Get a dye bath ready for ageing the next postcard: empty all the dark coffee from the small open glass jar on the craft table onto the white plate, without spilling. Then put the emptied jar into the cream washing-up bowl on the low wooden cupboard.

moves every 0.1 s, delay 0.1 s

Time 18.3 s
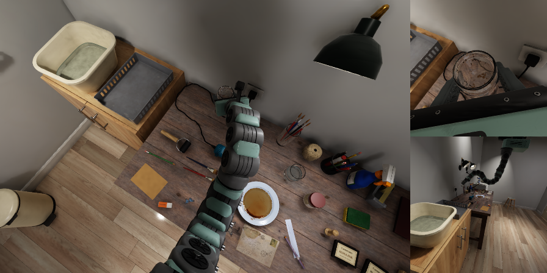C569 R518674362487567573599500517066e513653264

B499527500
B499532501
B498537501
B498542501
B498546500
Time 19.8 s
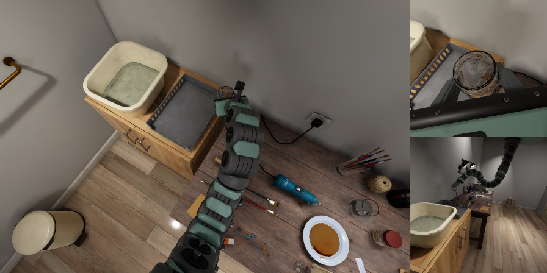C569 R518674362487567573599500517066e510653265

B497574500
B497574501
B497573501
B497572501
B496571501
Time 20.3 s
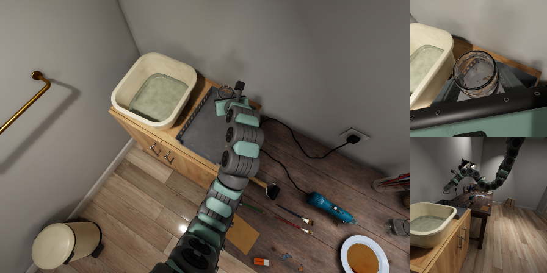C569 R518674362488567573599500517066e510653265

B496570501
R500500500 B497568501
B498565501
B498562500
B497558500
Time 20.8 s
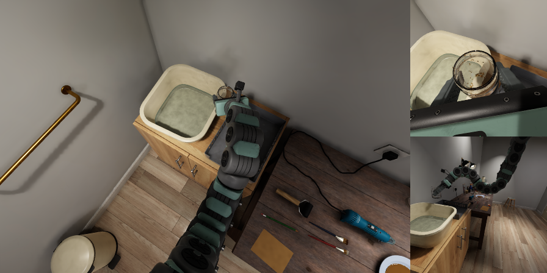C569 R518674362488567573599500517066e511653265

B497555501
B498551501
B498547500
B498542500
B498537501
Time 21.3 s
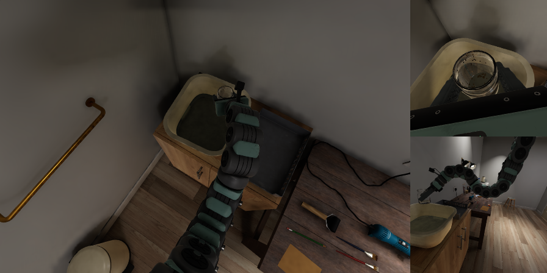C569 R518674362488567573599500517066e512653264

B499533501
B499528500
B499522500
B499516500
B500510500
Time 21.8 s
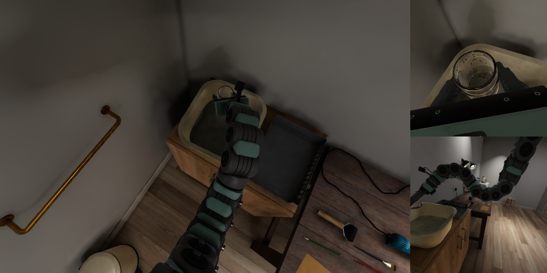C569 R518674362488567573599500517066e513653264

B500505500
hold
hold
hold
hold
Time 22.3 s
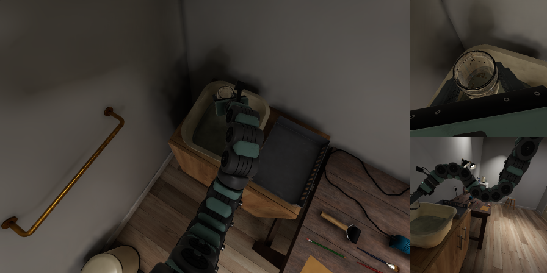C569 R518674362488567573599500517066e514653263

R505511503500501500500
R511524506500502500500
R511538505500505500500
R509548503500507500500e484520492
R505553501500506500500e482522491
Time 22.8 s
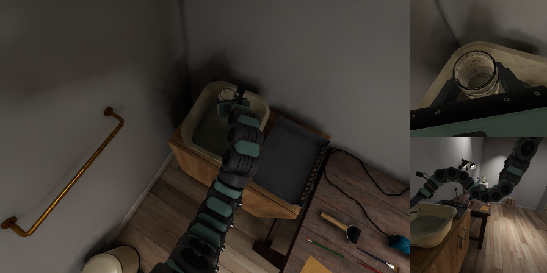C569 R522685364490567573599500513066e511659262

R503554500e487521490
R501550499500502499500e493518491
R500545498
R500536498
R500529498
